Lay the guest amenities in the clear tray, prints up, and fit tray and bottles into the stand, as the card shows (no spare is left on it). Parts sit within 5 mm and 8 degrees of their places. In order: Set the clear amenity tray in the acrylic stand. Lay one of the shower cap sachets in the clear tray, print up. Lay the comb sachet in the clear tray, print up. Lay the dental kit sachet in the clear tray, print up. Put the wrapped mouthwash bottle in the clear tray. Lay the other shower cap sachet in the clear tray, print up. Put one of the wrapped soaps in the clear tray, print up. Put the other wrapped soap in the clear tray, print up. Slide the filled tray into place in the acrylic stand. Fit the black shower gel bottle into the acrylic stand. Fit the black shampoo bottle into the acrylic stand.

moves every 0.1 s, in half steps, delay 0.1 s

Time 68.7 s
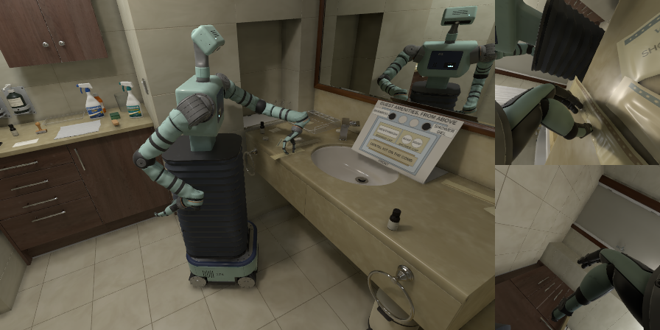C530 R385702500433534566436518426081t513490603i518589604m503590605e383624489 L552671575508594467592505538030t513482604i518439606m503439605e514621638

L477478494512498484500i500501499
L456482487524494469500
L442488484528492462500t499500500
L438492483529492460500
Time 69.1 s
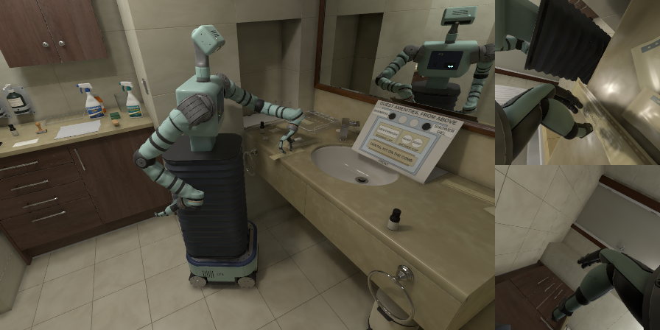C530 R385702500433534566436518426081t513490603i518589604m503590605e383624489 L547668574521595476591490540030t513482604i518439605m503439605e511621643

L441494481529494460500
L443494482531494460500
L443494482531492460500
L443496482531492460500
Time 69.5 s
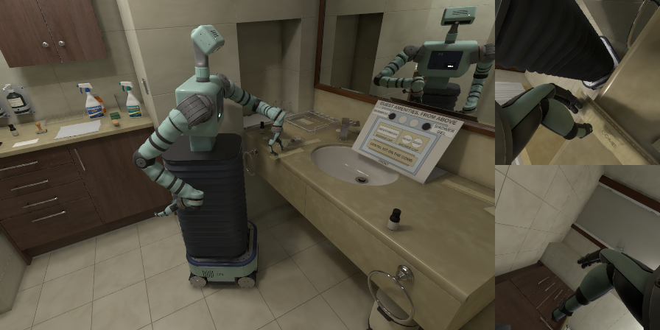C530 R385702500433534566436518426081t513490603i518589604m503590605e383624489 L535667571551586499580453538030t512482604i518439605m503439605e510621645

L447500483531492460500
L452506484531490460500e519514431
L464520487529490460500e508522426
L478532490529492460500e499526428
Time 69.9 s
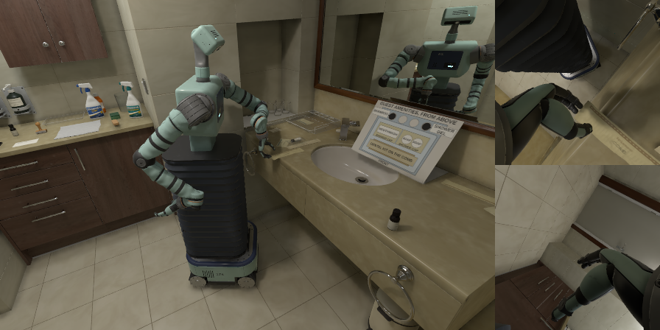C530 R385702500433534566436518426081t513490603i518589604m503590605e383624489 L524666568575563521557423528030t512482604i518439605m503439605e514622633

L487530495525492465500
L493524496519494474500
L496514499511498488500
hold
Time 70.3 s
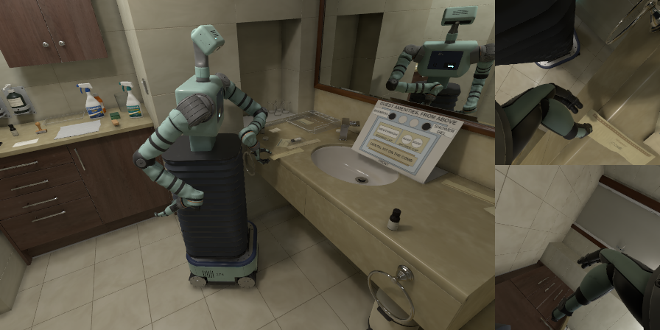C530 R385702499433534566436518426081t513490603i518589604m503590605e383624489 L521672566587536535533407514030t512482604i518439605m503439605e513628620

L498498501500500500500
hold
hold
hold
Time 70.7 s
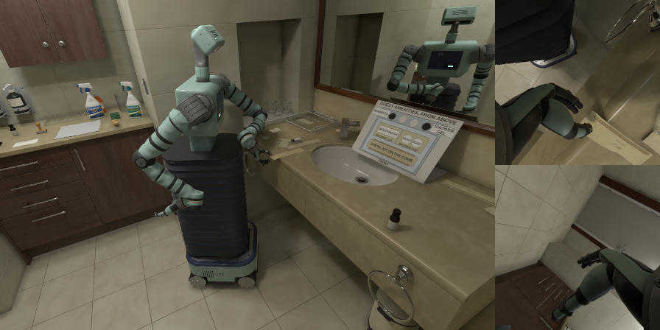C530 R385702500433534566436518426081t513490603i518589604m503590605e383624489 L521673566587534535531406513030t512482604i518439605m503439605e513628619

L510498502t500495500i500504500m500505500
L521498505500498500500
L531500508m500505500
L534500511500498500500t500496500i500504500m500505500
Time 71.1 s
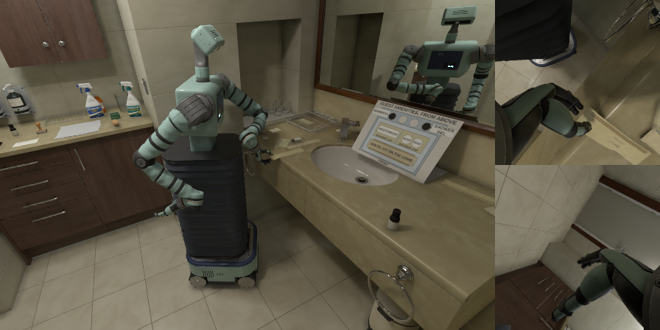C530 R385702500433534566436518426081t513490603i518589604m503590605e383624489 L524673567587534536531406513023t512478604i518443605m503443605e514627620

L529498509t500496500i500504500m500505500
L523498506498498500500t500496500m500505500
L514498503t500496500i500504500m500505500
Lt500496500i500504500m500505500
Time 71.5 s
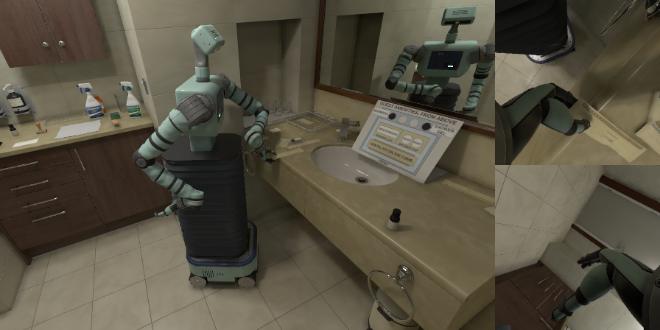C530 R385702500433534566436518426081t513490603i518589604m503590605e383624489 L530673568586534537531406514014t513474604i518447605m503449605e515625622

Lt500496500i500504500m500505500
Lt500496500i500504500m500505500
Lt500496500i500504500m500505500
Lt500496500i500504500m500505500
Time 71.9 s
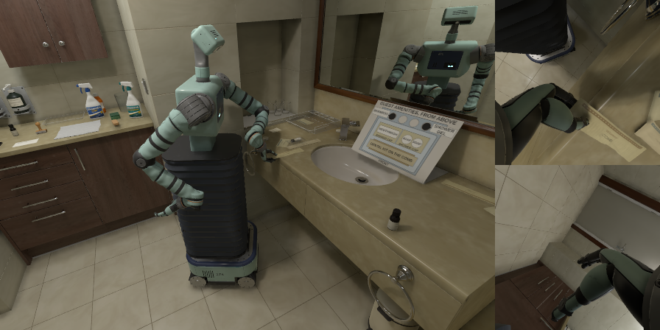C530 R385702500433534566436518426081t513490603i518589604m503590605e383624489 L530673568586534537531406514004t513470604i518451605m503455606e516625622

Lt500495500i500504500m500506500
Lt500495500i500505500m500506499
Lt500494500i500505500
Lt500493499i500506499
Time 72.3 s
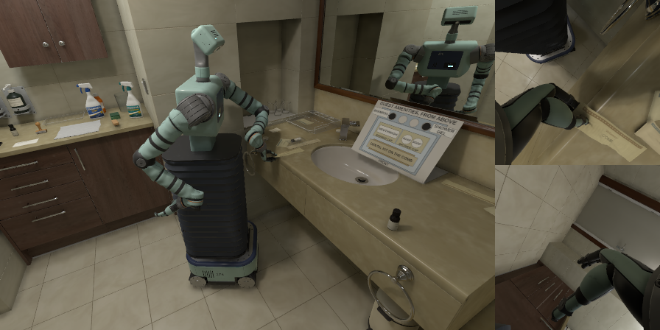C530 R385702500433534566436518426081t513490603i518589604m503590605e383624489 L530673568586534537531406514000t513468606i518455606m503459607e516625622

Lt500497499i500507498
Lt500490497i499505498m501505498
hold
hold
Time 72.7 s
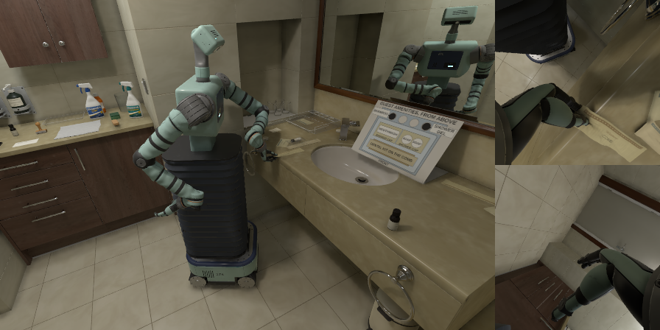C530 R385702500433534566436518426081t513490603i518589604m503590605e383624489 L530673568586534537531406514000t513470606i518457606m503460607e516625622

Li500504499
Lt501488497
hold
hold
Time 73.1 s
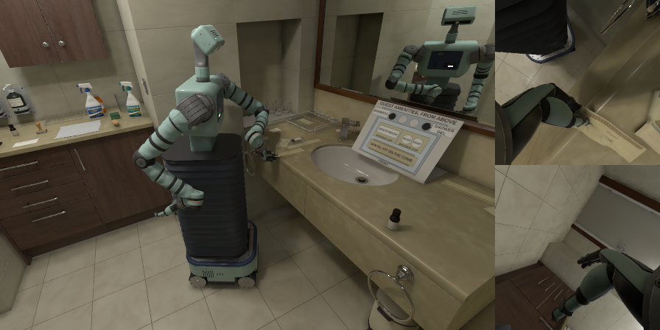C530 R385702500433534566436518426081t513490603i518589604m503590605e383624489 L530673568586534537531406514000t513469606i518457606m504459607e516625622

hold
L503480503499500504500
L505460503498500510500
L509444504495500513500
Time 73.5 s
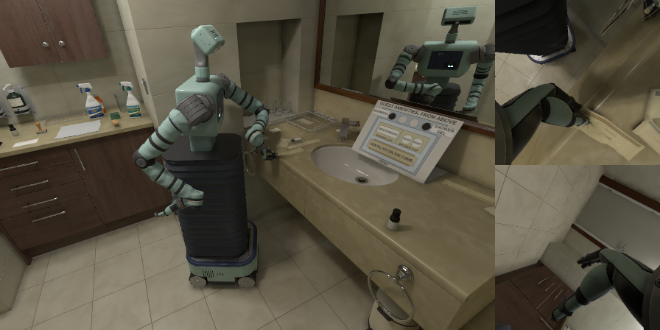C530 R385702500433534566436518426081t513490603i518589604m503590605e383624489 L530670569586536537533407515000t514469606i519457606m504460607e516624623

L513434507494500515500
L517430508494498515500
L522428510495498513500
L530430514495500513500e519454523
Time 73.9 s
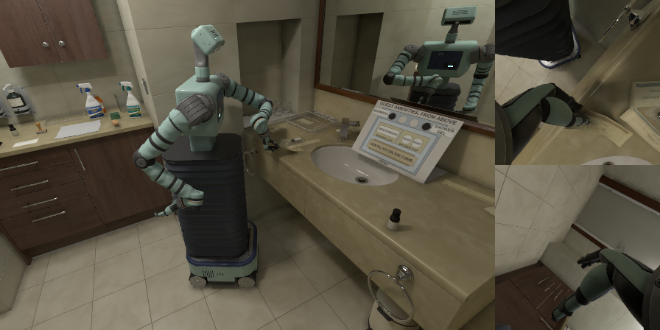C530 R385702500433534566436518426081t513490603i518589604m503590605e383624489 L533657570581547535543412519000t514469606i519456606m504460607e521615627

L535430517495500513500e514456526
L541432518495498511500e514452526
L543434519496498509500e512452526
L545434519496500509500e511454523
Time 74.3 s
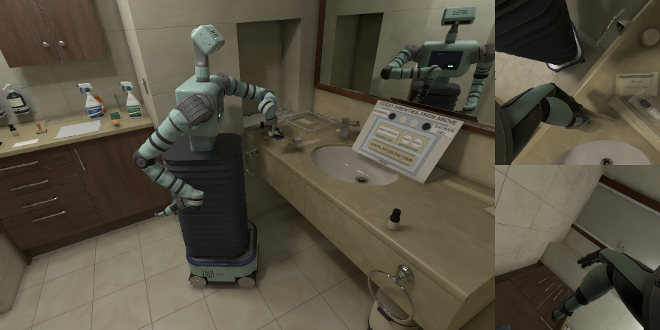C530 R385702500433534566436518426081t513490603i518589604m503590605e383624489 L541642574576556533552417523000t514469606i519457606m504460607e525604632

L543432519496500507500e509454521
L535428517498500508500e509448515
L528426513498500508500
L518436509499500506500
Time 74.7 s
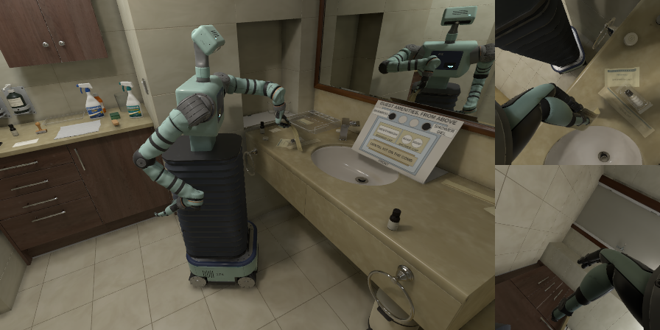C530 R385702500433534566436518426081t513490603i518589604m503590605e383624489 L550627577572562531557422525000t514469606i519457606m504460607e527594637

L511450505
L505470503
hold
hold
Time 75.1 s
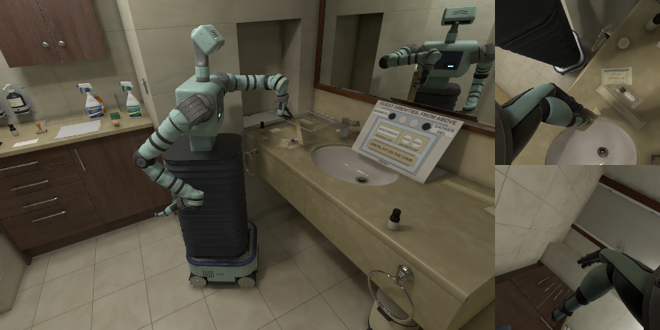C530 R385702500433534566436518426081t513490603i518589604m503590605e383624489 L552619578571564531559423525000t514469606i519456606m504460607e528585638

hold
L498498500498500500500
hold
L505496503500498502500
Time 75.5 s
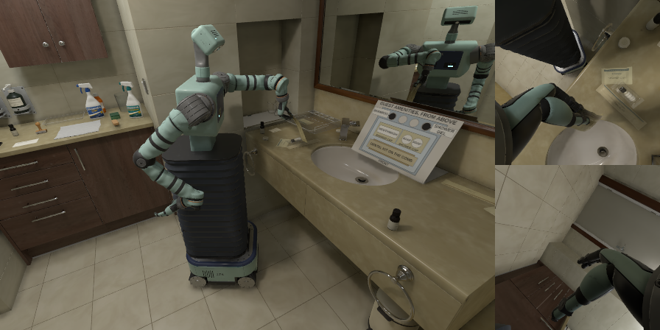C530 R385702500433534566436518426081t513490603i518589604m503590605e383624489 L552619578571564530559423526000t514469606i519456606m504460607e528585638

L520492511500492502500
L540486522499484504500e499498506
L560478540497474505500e498496510
L576474560494466507500e494494517
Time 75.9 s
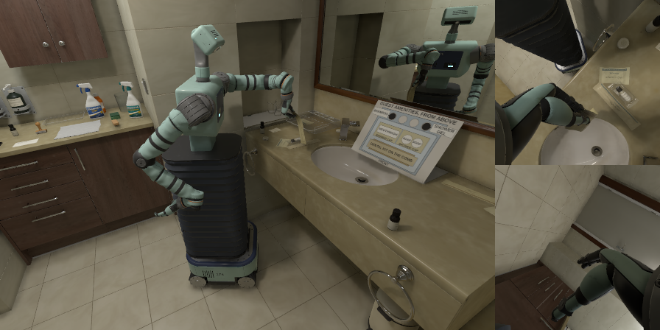C530 R385702500433534566436518426081t513490603i518589604m503590605e383624489 L559617582566566536558425532000t515469606i519456606m504461606e528584639

L587470581494460509500e493488519
L593468608491454510500e493486519
L589468631489448510500e490490524
L579472656488444507500e487490528
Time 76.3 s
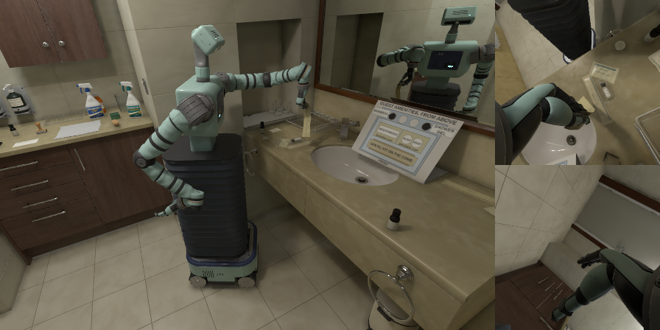C530 R385702500433534566436518426081t513490603i518589604m503590605e383624489 L578611603545574550550433554000t514468606i519456606m504461606e527582643

L561480676486442507500e485494529
L538486689486442507500e485494529
L512496693484442504500e482498533
L488506691485444501500e476500539
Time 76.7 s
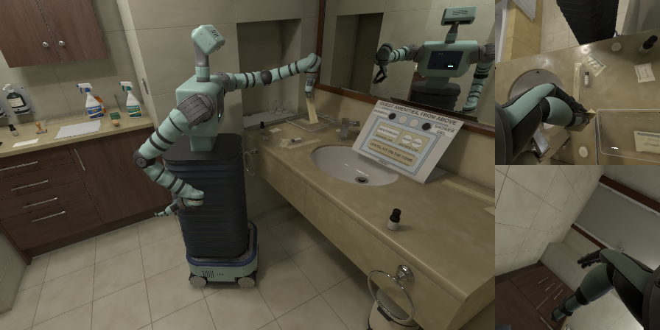C530 R385702500433534566436518426081t513490603i518589604m503590605e383624489 L589609642515583554525444579000t514468606i519456606m504460607e524580649

L463516689485444501500e471498542
L440526677484446500500e463502550
L428532649486454499500e455510555
L437526604493468496500e457518549
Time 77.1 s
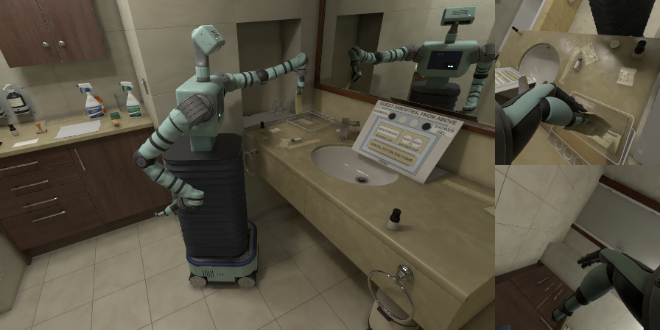C530 R385702500433534566436518426081t513490603i518589604m503590605e383624489 L579614682493590543490456589000t514468606i519456606m504459607e518579658

L461512556497482497500e470512530
L483502518500492500500
hold
hold
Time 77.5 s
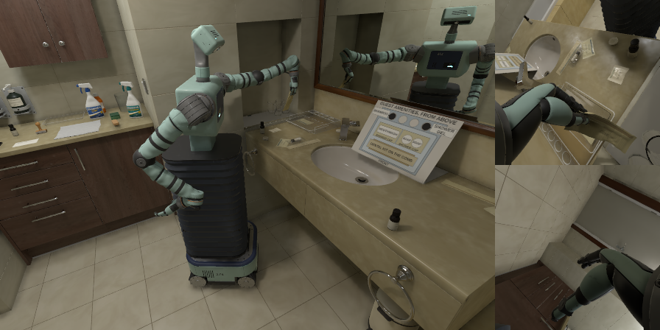C530 R385702500433534566436518426081t513490603i518589604m503590605e383624489 L572618693489591539478459589000t514468606i519456606m504460607e512582665

hold
hold
hold
hold
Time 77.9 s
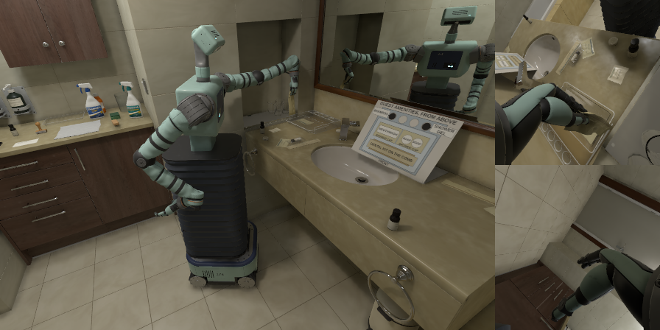C530 R385702500433534566436518426081t513490603i518589604m503590605e383624489 L572618693489591540478459589000t514468606i519456606m504459607e512582665

hold
L497494495
hold
hold
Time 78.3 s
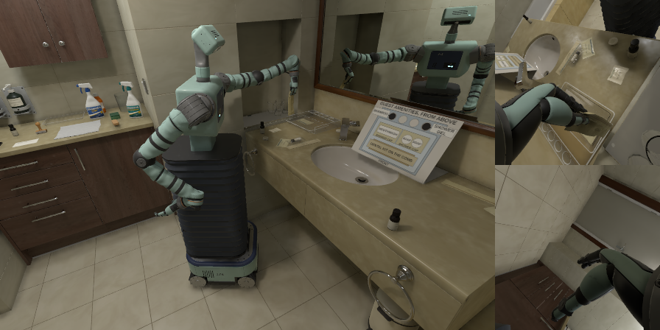C530 R385702500433534566436518426081t513490603i518589604m503590605e383624489 L572617692489591540478459589000t514468606i519456606m504460607e512582665

hold
B501499501
B507495506
B517488514
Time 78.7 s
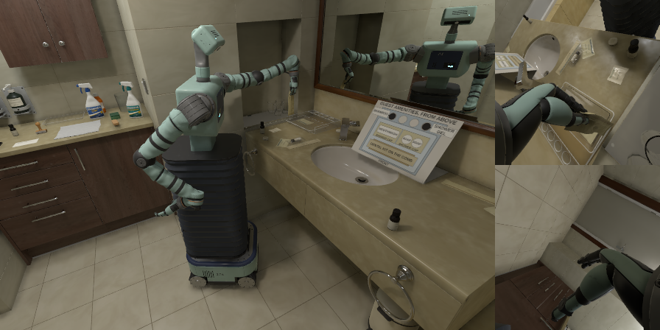C530 R385702499433534566436518425081t513490603i518589604m503590605e383624488 L571617693489591540478459589000t514468606i519456606m504460607e511582665

L506498493 B527481523
B536475531
B544471536
B549468540
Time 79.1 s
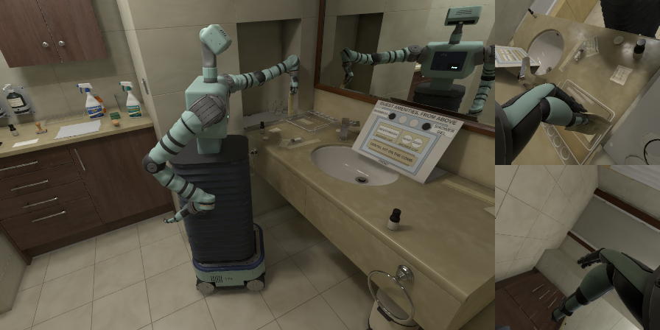C530 R402702485428534560442518421081t513490603i518589604m503590605e398624476 L573617693486591539471459586000t514468606i519456606m504460607e515582661

B550467542
B548468540
B544471536
B537475531
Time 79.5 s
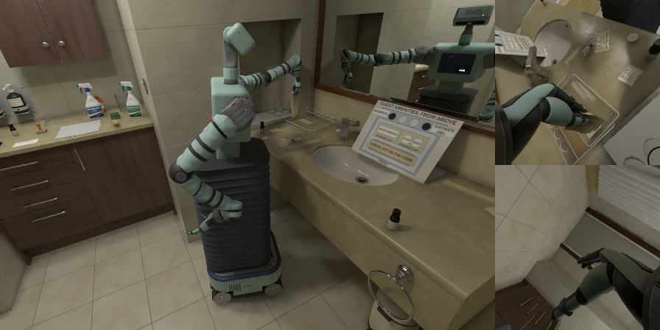C530 R433702466421534551452518414081t513490603i518589604m503590605e429624457 L577618693481591537461459582000t513468606i519456606m504459607e522582655

B528481524
B518488515
hold
hold
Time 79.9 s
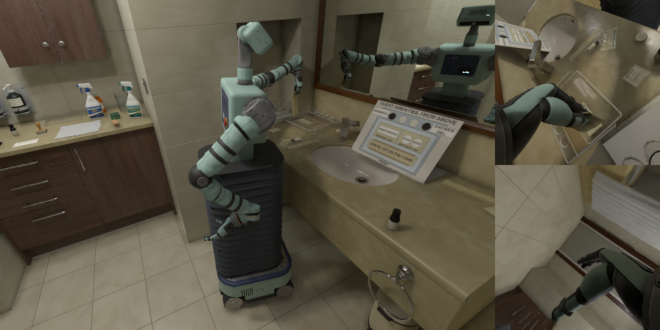C530 R449702457418534546458518411081t513490603i518589604m503590605e449624447 L579617693479591536456458579000t513468606i519456606m504459607e526582651

hold
hold
hold
L505496495500500500500
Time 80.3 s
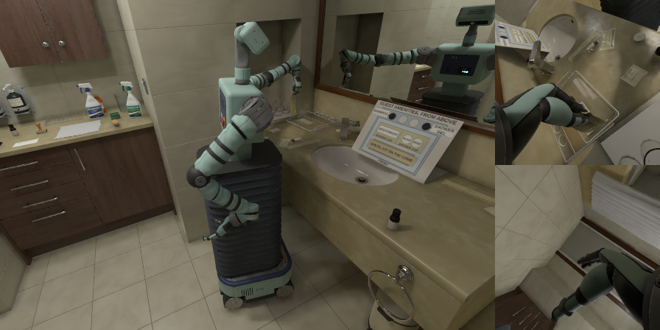C530 R448702458418534546458518411081t513490603i518589604m503590605e449624447 L577618694479591535455459580000t513468606i519456606m504459607e527582651

hold
hold
hold
L499496498
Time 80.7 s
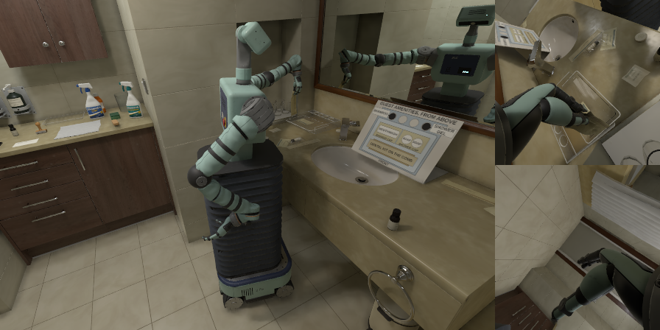C530 R448702458418534546458518411081t513490603i518589604m503590605e449624447 L578618694479591535455459580000t513468606i519456606m504459607e527582651

hold
L503494497
L505492495
L505492495500500498500
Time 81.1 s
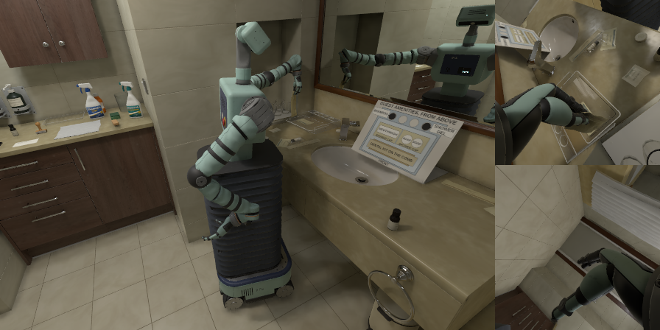C530 R448702458418534546458518411081t513490603i518589604m503590605e449624447 L578617694480591535455459580000t513468606i519456606m504459607e527582651

hold
hold
hold
hold
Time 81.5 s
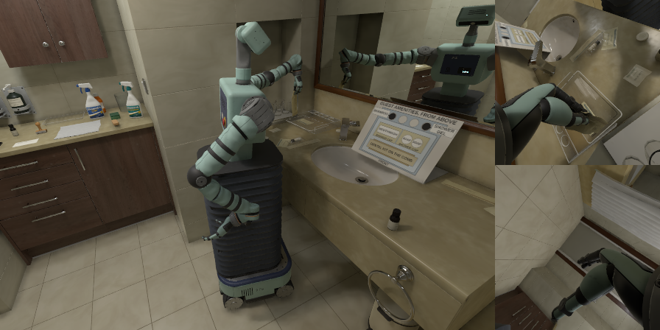C530 R448702458418534546458518411081t513490603i518589604m503590605e449624447 L578617693480592535455460580000t513468606i519456606m504459607e527581651

hold
hold
hold
hold
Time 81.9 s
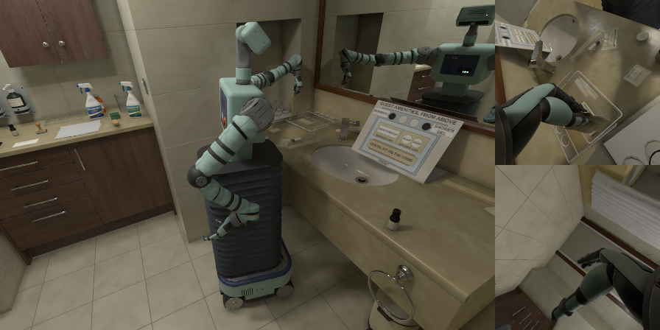C530 R448702458418534546458518411081t513490603i518589604m503590605e449624447 L579617693480591535455460580000t513468606i519456606m504459607e527581651

hold
hold
hold
hold
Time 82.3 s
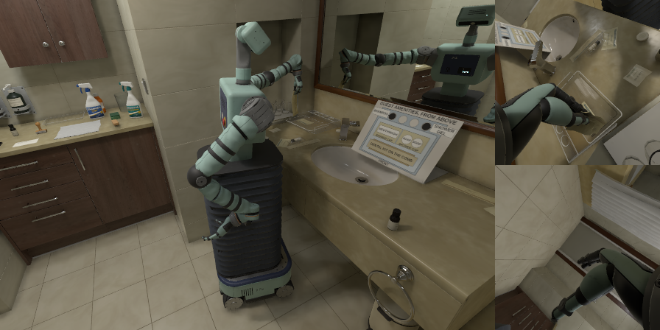C530 R448702458418534546458518411081t513490603i518589604m503590605e449624447 L579617693480592535455460580000t514468606i519456606m504460607e527581651

hold
hold
hold
hold
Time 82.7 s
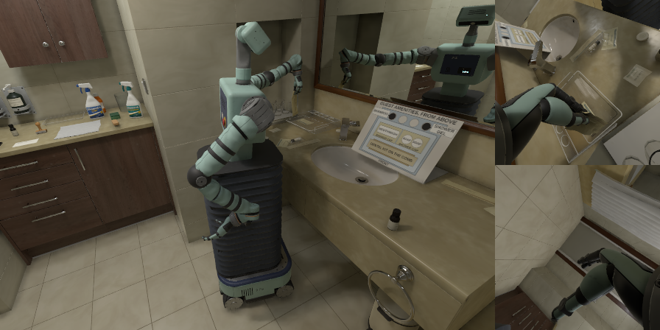C530 R448702458418534546458518411081t513490603i518589604m503590605e449624447 L579617693480592535455460580000t514468606i519456606m504460607e527581651

hold
hold
hold
hold
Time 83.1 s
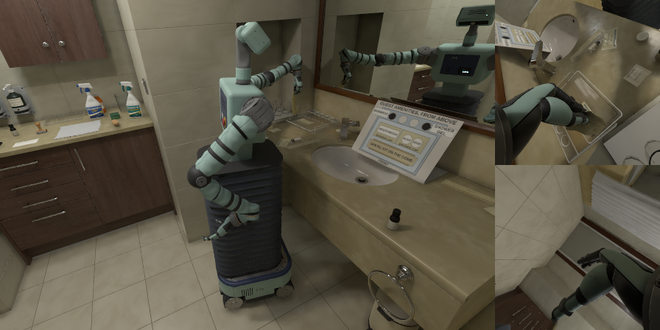C530 R448702458418534546458518411081t513490603i518589604m503590605e449624447 L579617693480592535455460580000t514468606i519456606m504460607e527581651

hold
hold
hold
hold
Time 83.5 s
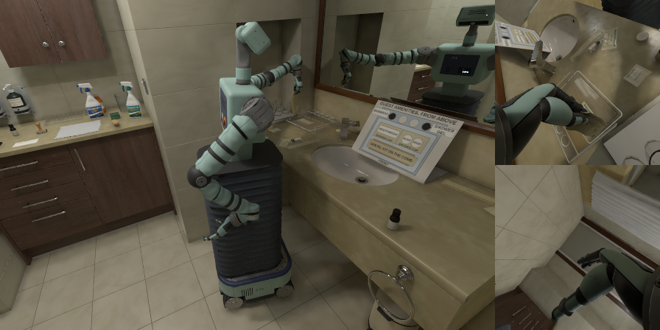C530 R448702458418534546458518411081t513490603i518589604m503590605e449624447 L579617693480592535455460580000t514468606i519456606m504460607e527581651

hold
hold
hold
hold
